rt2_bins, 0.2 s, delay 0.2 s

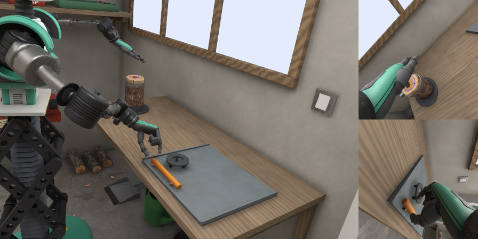R 462 -207 68, 19 -61 -77, 96 28 1, 28, tips 15 17 124, 16 76 125, 6 44 74, -10 40 66, -21 39 60. L 413 324 295, 0 1 -100, -99 -11 0, 30, tips 55 -104 74, 27 -143 97, 4 -154 102, -18 -145 97, -40 -123 85. Base. Camera 197 -1203 643, 31 87 -38, 95 -30 11

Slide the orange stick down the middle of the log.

0 129 129 117 119 126 128 182 128 128 128 128 128 128 128 128 128 128 128 128 128 128 128 128 128 128 128 128 128 177 128 128 128 128 128 128 128 128 128 128 128 128 128 128 128 128 128 128
